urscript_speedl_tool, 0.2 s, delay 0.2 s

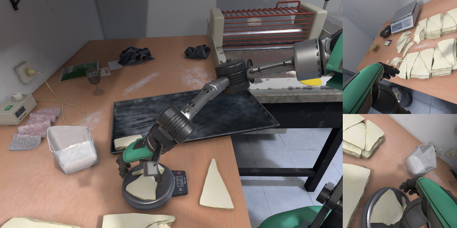R -112 478 363, 1 100 2, -95 0 31, 91, tips 15 -6 124, 21 100 125, 4 101 125, -12 101 122, -28 101 104. L 172 286 35, 0 100 0, 75 0 66, 96, tips 15 12 123, 21 -106 124, 4 -106 125, -13 -107 122, -28 -104 102. Camera 1388, -4 60 80, 100 7 0

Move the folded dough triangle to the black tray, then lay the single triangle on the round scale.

speedl(in_tool([0.001, -0.004, 0.047, 0.00, 0.00, 0.00]), a=5) # right
rq_move(47) # right
set_thumb([0.000, -0.002, 0.000]) # right
set_index([0.000, -0.001, 0.001]) # right
set_middle([0.000, -0.004, 0.000]) # right
set_ring([0.000, 0.000, 0.000]) # right
set_little([0.000, 0.000, 0.000]) # right
speedl(in_tool([0.000, 0.000, 0.000, 0.00, 0.00, 0.00]), a=5) # left
rq_move(0) # left
set_thumb([0.000, 0.000, 0.000]) # left
set_index([0.000, 0.000, 0.000]) # left
set_middle([0.000, 0.000, 0.000]) # left
set_ring([0.000, 0.000, 0.000]) # left
set_little([0.000, 0.000, 0.000]) # left
